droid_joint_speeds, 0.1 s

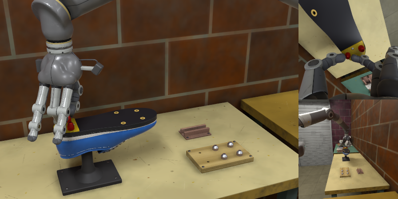R joints -20 62 20 55 -41 78 -111, 699 349 181, 0 0 -100, -58 81 0, 14, tips 0 -20 158, 30 119 162, 0 18 160, -30 121 160. Torso joints 827. Base. Camera -113 767 626, 70 -59 -41, -65 -76 -1

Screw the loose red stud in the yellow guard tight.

[-0.01, 0.00, 0.01, 0.00, -0.02, 0.00, -0.12, 0.91, 0.000, 0.000, 0.000, 0.000, 0.000, 0.000, 0.000, 0.000, 0.000, 0.000, 0.010, -0.008, 0.000, 0.000, 0.000, 0.00]
